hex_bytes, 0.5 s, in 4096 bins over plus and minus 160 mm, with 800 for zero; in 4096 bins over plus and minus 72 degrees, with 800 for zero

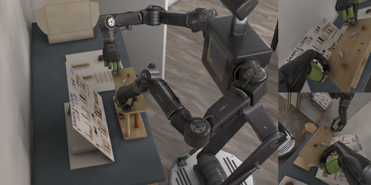R -116 1207 1469, 1 100 0, 20 0 -98, 18, tips 15 30 124, 25 63 125, 6 64 125, -10 40 63, -21 39 56. L -58 1205 1220, 0 100 0, 96 0 -28, 19, tips 15 -30 124, 23 -63 125, 6 -64 125, -10 -41 63, -21 -40 56. Base. Camera 1410, 0 68 73, 100 0 0

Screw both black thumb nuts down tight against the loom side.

8118018077FE80BDDBF7880C80E7FC8008008008008008008018047DB7F68117D47F480F8027FF7FBD69F728008008008008008008008008008018017DF7F87F97DE800800800
